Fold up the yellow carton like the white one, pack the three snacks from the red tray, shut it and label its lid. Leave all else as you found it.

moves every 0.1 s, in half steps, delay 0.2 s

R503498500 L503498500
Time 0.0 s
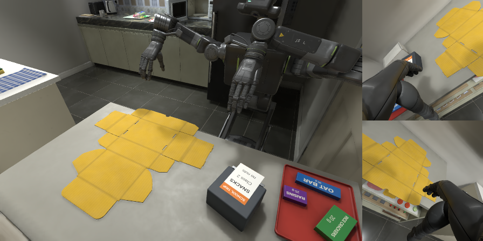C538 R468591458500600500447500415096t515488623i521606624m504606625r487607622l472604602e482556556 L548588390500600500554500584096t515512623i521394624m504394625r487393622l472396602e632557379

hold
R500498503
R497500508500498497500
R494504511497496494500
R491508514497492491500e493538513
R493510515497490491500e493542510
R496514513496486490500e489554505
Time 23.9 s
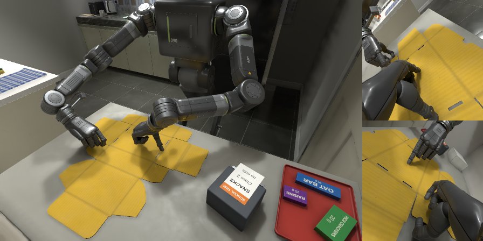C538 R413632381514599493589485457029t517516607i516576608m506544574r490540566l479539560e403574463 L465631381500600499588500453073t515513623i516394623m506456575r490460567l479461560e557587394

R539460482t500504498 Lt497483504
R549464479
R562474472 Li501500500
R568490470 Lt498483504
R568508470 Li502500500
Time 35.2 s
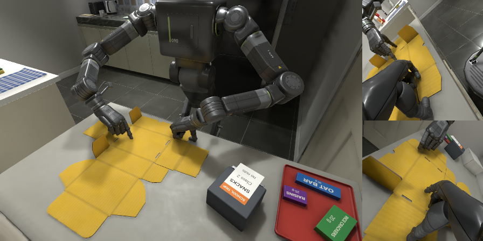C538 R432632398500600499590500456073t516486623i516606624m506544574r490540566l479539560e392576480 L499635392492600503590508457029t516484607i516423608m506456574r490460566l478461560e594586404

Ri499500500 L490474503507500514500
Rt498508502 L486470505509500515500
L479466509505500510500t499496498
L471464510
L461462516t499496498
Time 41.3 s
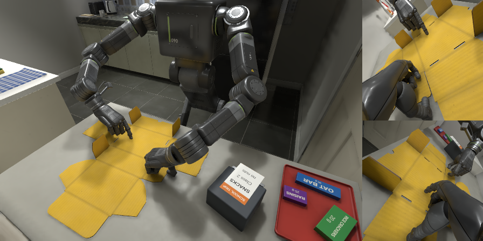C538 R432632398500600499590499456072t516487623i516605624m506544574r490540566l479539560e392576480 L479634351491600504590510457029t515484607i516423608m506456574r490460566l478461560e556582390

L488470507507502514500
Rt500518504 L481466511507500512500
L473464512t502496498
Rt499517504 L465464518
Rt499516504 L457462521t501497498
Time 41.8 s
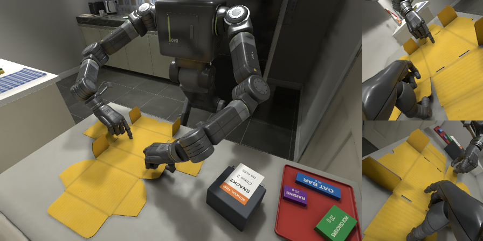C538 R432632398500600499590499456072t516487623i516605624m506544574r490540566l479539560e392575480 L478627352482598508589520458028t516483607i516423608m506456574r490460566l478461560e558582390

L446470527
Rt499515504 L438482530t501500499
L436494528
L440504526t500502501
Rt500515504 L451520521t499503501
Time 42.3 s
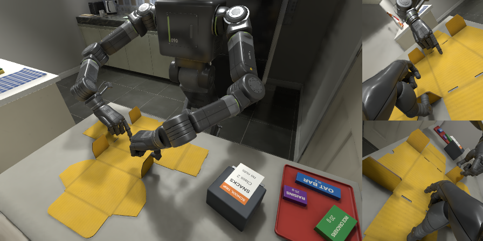C538 R432632398500600499590499456072t515487623i515605624m506544574r490540566l479539560e392576480 L466619358481598509588520458025t517479605i516423608m506456574r490460566l478461560e553580389

Rt500516504 L461532518
L469540514t499502500
L475540511
L484538505t500502500
L488538503
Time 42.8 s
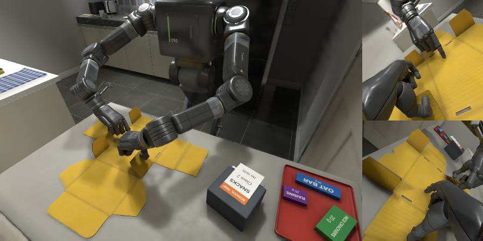C538 R432632398500600499590499456072t515487623i515605624m506544574r490540566l479539560e392576480 L455626363481598509588521458027t516482606i516423608m506456574r490460566l478461560e544583392

L494528502
hold
Rt499517504 L502484498
L504450496e519482483
Rt500517504 L515426489
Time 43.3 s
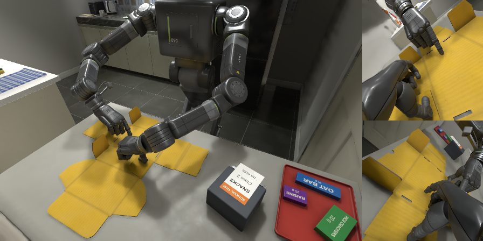C538 R432632398500600499590499456072t515487623i515605624m506544574r490540566l479539560e392575480 L453631364481598509588520458028t516483607i516423608m506456574r490460566l478461560e541585393

L529426484
L551434481t500499500
L571438482500500498500
L589458487
L601480494498502496500
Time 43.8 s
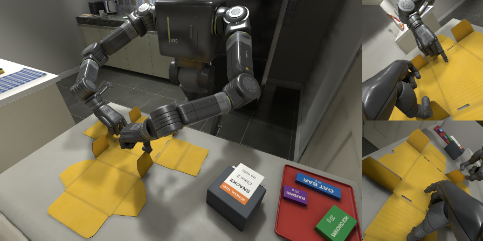C538 R432632398500600499590499456072t515487623i515605624m506544574r490540566l479539560e392576480 L461614361481598508588520458028t516483607i516423608m506456574r490460566l478461560e549580389

L606496498498502494500
Rt499517504 L608500501498500494500
L606502500e591488516
L606500500500500496500
L602512498498500494500
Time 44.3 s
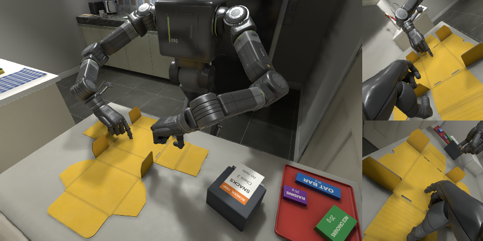C538 R432632398500600499590499456072t515487623i515605624m506544574r490540566l479539560e392576480 L489610360485599506589516458028t516482607i516423608m506456574r490460566l478461560e573579390

L594530498498500494500
L570558496
L540584496
L516588497
Rt500517504 L502576496500500496500
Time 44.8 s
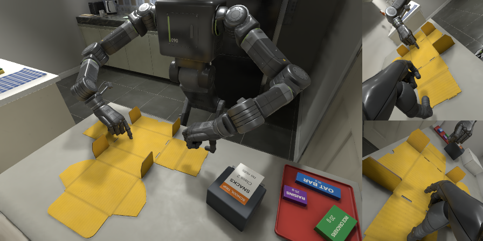C538 R432632398500600499590499456072t515487623i515605624m506544574r490540566l479539560e392575480 L513619360488599505590513458028t516482607i516423608m506456574r490460566l478461560e593577397

L494556498498500494500
L490542499496500494500
L488524503
L484510505
L482506507500500498500
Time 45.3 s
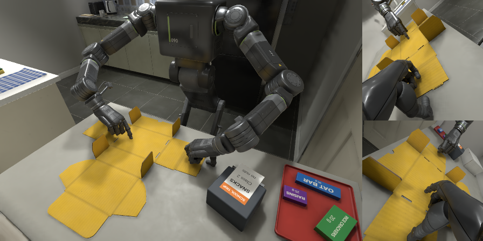C538 R432632398500600499590499456072t515487623i515605624m506544574r490540566l479539560e392575480 L514635360491600504590509457028t516482607i516423608m506456574r490460566l478461560e591582399

L482506507
L486506505
hold
hold
hold
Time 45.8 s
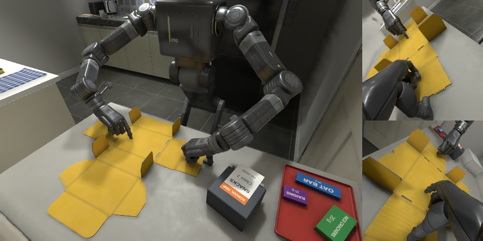C538 R432632398500600499590499456072t515487623i515605624m506544574r490540566l479539560e392575480 L511635361493600503590508458029t516483607i516423608m506456574r490460566l478461560e589583399

hold
Rt501517504 Lt500499499
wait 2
L490504503
Rt501518504 L490502503
L490498503
L490494503504502502500t500498499
L490488503504502504500
L490482503506500508500
L490478503505500512500t499497498
L488474505507500514500t499496498
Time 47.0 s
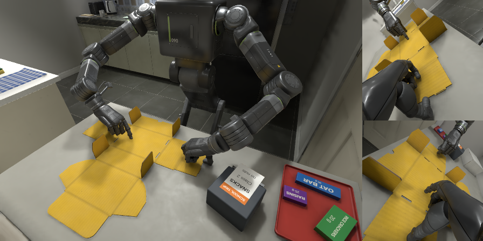C538 R432632398500600499590499456072t515487623i515605624m506544574r490540566l479539560e392576480 L511634361492600504590509457029t516484607i516423608m506456574r490460566l478461560e589583399

L482468507507500514500
L473464512e500494494
Rt500517504 L465464516e497490490
L459458519t499495497
Rt500517504i500487503 L455448519
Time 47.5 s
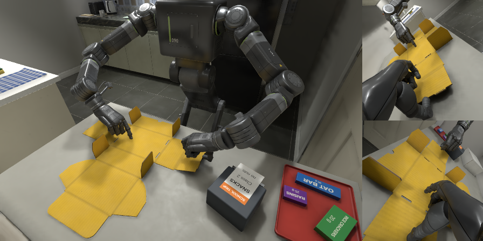C538 R432632398500600499590499456072t515487623i515604624m506544574r490540566l479539560e392576480 L510627362482598508589520458030t516485607i516423608m506456574r490460566l478461560e591582399

L453440519t499496498
Rt500516504 L451430519
L447430523
L438438526t500501500
Rt500515503 L430446530
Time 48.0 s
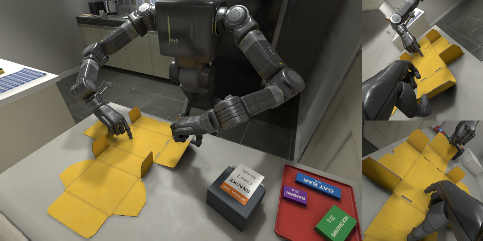C538 R432632398500600499590499456072t515487623i515604624m506544574r490540566l479539560e392576480 L500612367482598508588520458025t516480605i516423608m506456574r490460566l478461560e588579396

L426458534t500502500
L428472532t500502500
Rt500515503 L434484528
Rt500514503 L445494523t500502500
Rt500513503 L451500521e468500492
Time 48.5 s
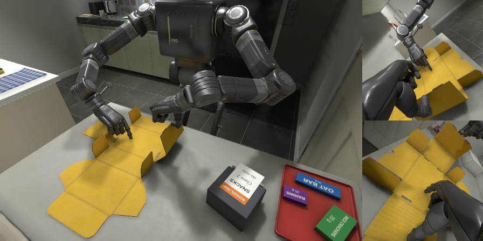C538 R432632398500600499590499456072t515487623i515604624m506544574r490540566l479539560e392576480 L483599375482598509588520458026t516481606i516423608m506456574r490460566l478461560e577578391

L451506521t500502500
Rt500513503 L449510521
L453518519
Rt500512503 L459520518
L475490509
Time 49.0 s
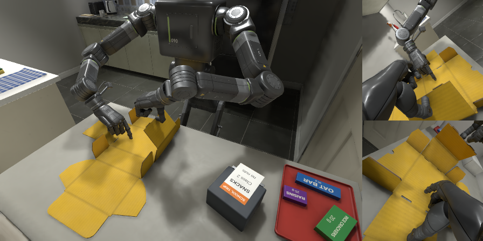C538 R432632398500600499590499456072t515487622i515604624m506544574r490540566l479539560e392576480 L469599382482598509588520458028t516483606i516423608m506456574r490460566l478461560e567579389

L494452500
L508438498500494500500t501501500
L510446507500486500500
Rt500512503 L509472517502476498500t501500500
L509496525502468498500t500499500
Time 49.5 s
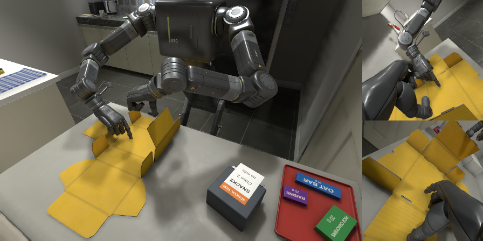C538 R432632398501600499590499456072t515486622i515604624m506544574r490540566l479539560e392576480 L465593384481598508589520459028t516483607i516423608m506456574r490460566l478461560e563577388

L510510531500464496500
Rt500511503 L508514533500464496500
L506514532500464498500
L506514530502464498500
L506514530502464496500
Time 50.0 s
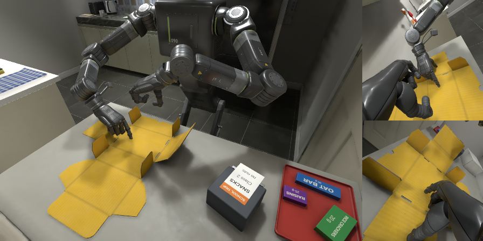C538 R432632398501600499590499456072t515486622i515604624m506544574r490540566l479539560e392576480 L467591391482598503597518486028t516482607i516423608m506456574r490460566l478461560e570577389

L508516531500464496500
Rt500511503 L506516530500464498500
Rt500510503 L506514530502464498500
L506514530502464496500
L506514528500464496500
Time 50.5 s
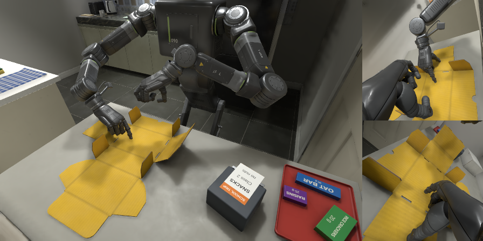C538 R432632398501600499590499456073t515486622i515604624m506544574r490540566l479539560e392576480 L470595400484599498597517519028t516482607i516423608m506456574r490460566l478461560e572582392

L506518530500462496500
L506522530500464496500
Rt500510502 L508532533500464496500
L508544531500464496500
L508564529500470496500e488540535
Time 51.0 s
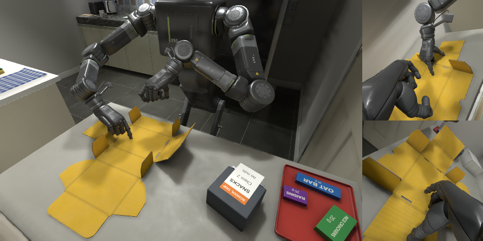C538 R432632398501600499590499456073t515486622i515603624m506544574r490540566l479539560e392576480 L472600408487599494585514550028t516482607i516423608m506456574r490460566l478461560e565590396

L508584527500478498500e508538539
Rt500509502 L507596520500486498500e528536540
L505598512e536528534
L504584506e534518526
Rt500508502 L502568500502500498500e525512518
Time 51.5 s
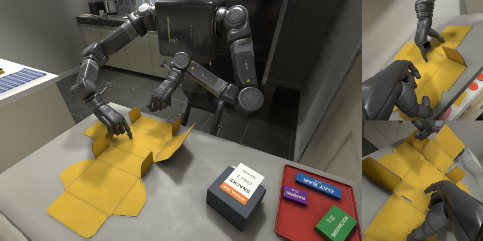C538 R432632398500600499590499456072t515487622i515604624m506544574r490540566l479539560e392576480 L475618416491599492571512569028t516482607i516423608m506456575r490460566l478461560e564600405

L498548494504500498500
L495532490504500496500
Rt500508502 L493518486
L491508483
Rt500507502 L493506482
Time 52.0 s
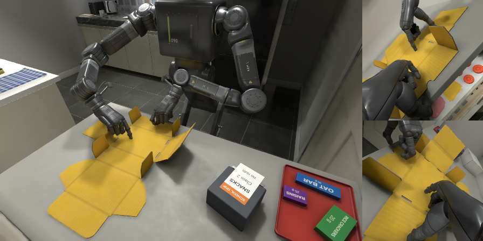C538 R432632398501600499590499456072t515486622i515604624m506544574r490540566l479539560e392576480 L475635417493600493571510570028t516482607i516423608m506456574r490460566l478461560e569603410

Ri501487503 L491506481
L495506486t499501500
L497506490
Rt501507502
hold
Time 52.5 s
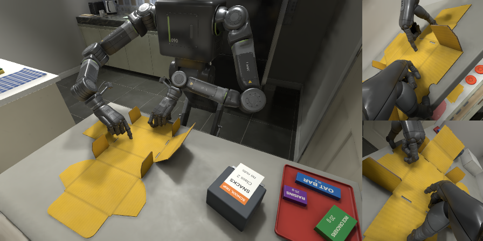C538 R432632398501600498590498456073t515485622i515603624m506544574r490540566l479539560e392576480 L474635414494600494571509570028t517483607i516423608m506456574r490460566l478461560e568603409

Rt501507501
Lt498500500
hold
Lt498499500
R498530504
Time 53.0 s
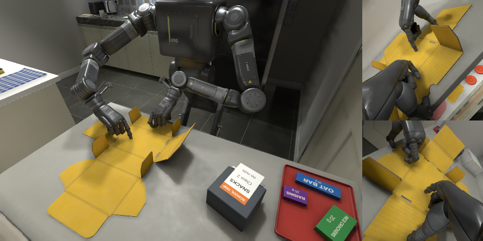C538 R432632398500600499590499456073t515486622i515604624m506544574r490540566l479539560e392576480 L473635414494600494571509570029t516483607i516423608m506456574r490460566l478461560e568603409

R498534504 L498506492
R498536504t500507502 L497504490
L497500490
L497496490t498499499
L499492490498500502500
Rt500507502 L498486492494500506500t498498499
L498484492491500509500
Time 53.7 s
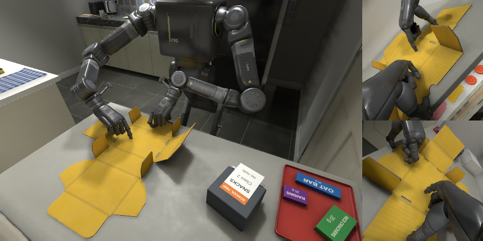C538 R432632398501600498590498456073t515485621i516603624m506544574r490540566l479539560e393576480 L473635414494600494571508570029t517484607i516423608m506456574r490460566l478461560e568602409

Ri500488503 L498480492489500511500
Rt499507502 L496474492487500513500
Rt499507501 L497468488487500513500t498497498
L495462484487500513500e508492493
L493462484487500511500t500500499e505490488
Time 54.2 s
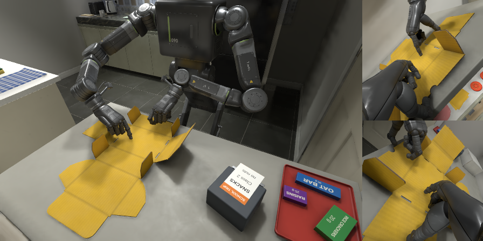C538 R432632397501600498590498456073t515485622i515603624m506544574r490540566l479539560e392576480 L473630413486598486570520569029t516484607i516423608m506456574r490460566l478461560e570603409

L489460479489500511500t501501501
Rt498507502 L495464488491500509500t501502501
L506472508492500507500
Ri499488503 L514502529
L520542541498500502500
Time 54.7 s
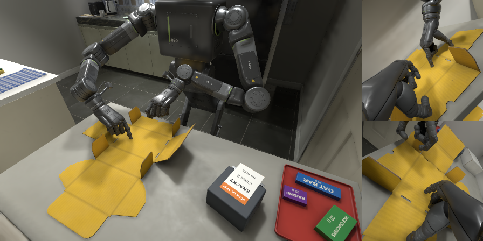C538 R432632397501600499590499456073t516485621i516604624m506544574r490540566l479539560e392576480 L471620409476594476567534566027t516482606i516423608m506456574r490460566l478461560e571601407

L516564533
L505560512e521508519
L493542488e508498500
L486522473e501494490
L482502465502500498500
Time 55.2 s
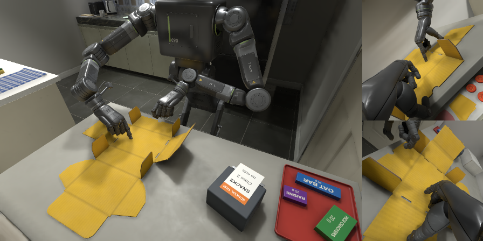C538 R432632398501600498590499456073t515485622i515603625m506544574r490540566l479539560e392576480 L475629417473593473566538565028t516483607i516423608m506456574r490460566l478461560e576605414

Rt498507501i500489502 L482488465506500496500
L484476469506500494500
L487466475506500492500
L487462475508500493500
Ri500487503 L486466471511500491500
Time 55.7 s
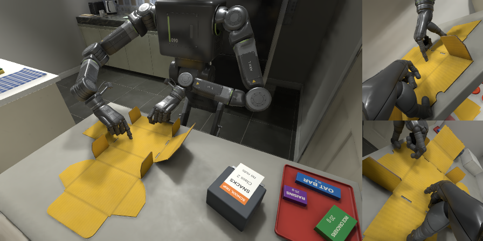C538 R432632398501600499590499456073t515486622i515603624m506544574r490540566l479539560e392576480 L472629410476594476567534566028t516483607i516423608m506456574r490460566l478461560e574602410

L482470465511500491500
L480476461511500489500e472476466
L480484459509500491500e474476470
L480492459508500493500
L486496469506500494500
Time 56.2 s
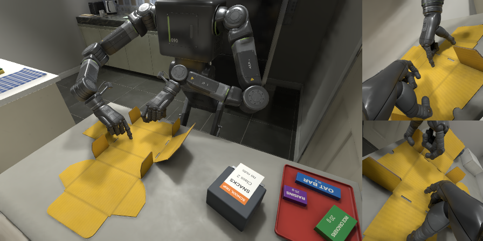C538 R432632398501600499590499456073t515486622i515604624m506544574r490540566l479539560e392576480 L468621403484597484569523569028t516483607i516423608m506456574r490460566l478461560e567597403

L493498484
L496500494
hold
hold
hold
L498502496
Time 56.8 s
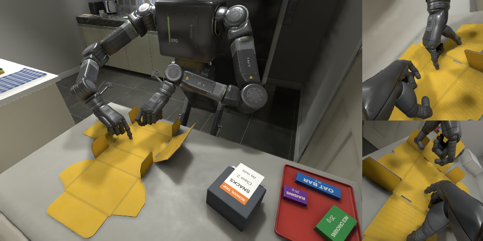C538 R432632398501600499590499456073t515486622i515604624m506544574r490540566l479539560e392576480 L466619397488598488570517569028t516483607i516423608m506456574r490460566l478461560e563594399

L496504494
L496506492
L496504494
Rt497507501
hold
L498500496
Rt497507502
hold
Ri501488503
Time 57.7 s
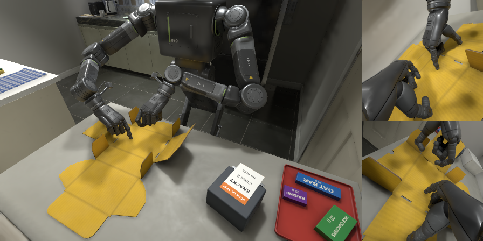C538 R432632398501600499590499456073t515486621i515604624m506544574r490540566l479539560e392576480 L465620397488598488570517569028t516483607i516423608m506456574r490460566l478461560e563594399

R496536506
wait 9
Rt498507501
hold
hold
hold
hold
hold
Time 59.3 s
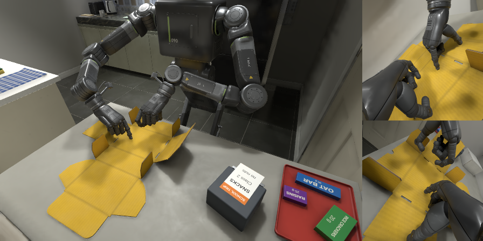C538 R432632398500600499590499456073t515486622i516604624m506544574r490540566l479539560e392576480 L465620396488598488570517569028t516483607i516423608m506456574r490460566l478461560e563594399

hold
L504484502
L509464511
L513442519
Rt497507501 L514436529502500498500
Ri500488503 L521458551504500496500e482494493
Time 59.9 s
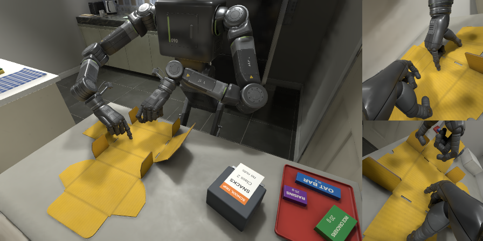C538 R432632398500600499590499456073t515486622i516604624m506544574r490540566l479539560e392576480 L467615398488598488570517569028t516483607i516423608m506456575r490460566l478461560e563594399

L530494570504500494500
L532532572
Rt497507502 L525562558
L516578533500502502500
L507582514498502502500e540520527
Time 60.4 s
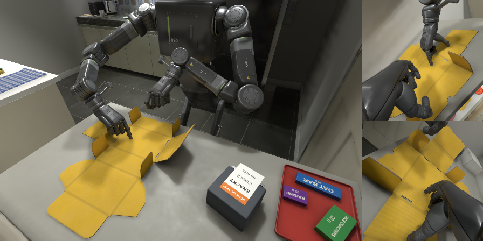C538 R432632398500600499590499456073t515486622i515604624m506544574r490540566l479539560e392576480 L474612415490599490570514570028t516483607i516423608m506456574r490460566l478461560e561595400

L502570504498500502500e531512520
L500550500498500502500e521510515
Rt498508501 L498528498
hold
L498500496
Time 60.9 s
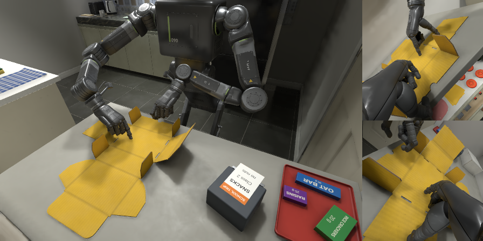C538 R432632398501600498590498456073t514485622i515603625m506544574r490540566l479539560e392576480 L476629418488599488570517569028t516483607i516423608m506456575r490460566l478461560e569601407

Rt496507501
Rt497507502
hold
Rt498508502
Rt498508501 L498498496
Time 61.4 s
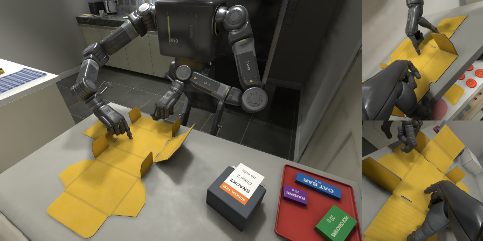C538 R432632398501600498590499456073t514485621i515603624m506544574r490540566l479539560e392576480 L476629418488599488570517569028t516483607i516423608m506456574r490460566l478461560e570601407

hold
Rt498507501
Rt498508502
hold
Ri501488503
hold
Rt498508502
